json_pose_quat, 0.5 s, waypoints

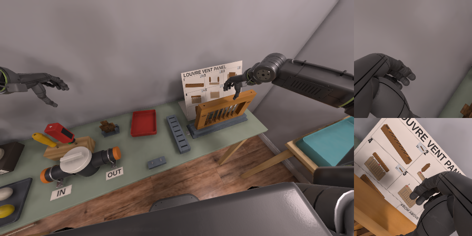R 524 -347 1052, 0 -3 -100, 98 18 -1, 57, tips 13 5 104, 18 74 105, 4 74 105, -11 74 102, -23 75 92. L 514 340 1151, 14 -3 -99, -97 17 -14, 63, tips 13 -2 104, 18 -77 105, 4 -77 105, -11 -77 102, -23 -76 91. Base. Head -10 52. Camera 127 -13 1432, 61 -11 -79, -18 -98 0
{"right": {"position": [0.524, -0.347, 1.052], "rotation": [0.008, 0.639, 0.769, -0.013], "gripper": 0.057, "thumb": [0.013, 0.005, 0.104], "index": [0.018, 0.074, 0.105], "middle": [0.004, 0.074, 0.105], "ring": [-0.011, 0.074, 0.102], "little": [-0.023, 0.075, 0.092]}, "left": {"position": [0.514, 0.340, 1.151], "rotation": [0.044, -0.641, 0.764, -0.055], "gripper": 0.063, "thumb": [0.013, -0.002, 0.104], "index": [0.018, -0.077, 0.105], "middle": [0.004, -0.077, 0.105], "ring": [-0.011, -0.077, 0.102], "little": [-0.023, -0.076, 0.091]}, "base": [0.000, 0.000, 0.000], "head": [-0.176, 0.906]}

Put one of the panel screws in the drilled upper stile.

{"right": {"position": [0.524, -0.347, 1.054], "gripper": 0.055, "thumb": [0.013, -0.004, 0.104], "index": [0.015, 0.084, 0.105], "middle": [0.004, 0.045, 0.088], "ring": [-0.010, 0.051, 0.094], "little": [-0.021, 0.060, 0.093]}, "left": {"position": [0.515, 0.340, 1.151], "thumb": [0.013, -0.001, 0.104], "little": [-0.023, -0.078, 0.090]}}
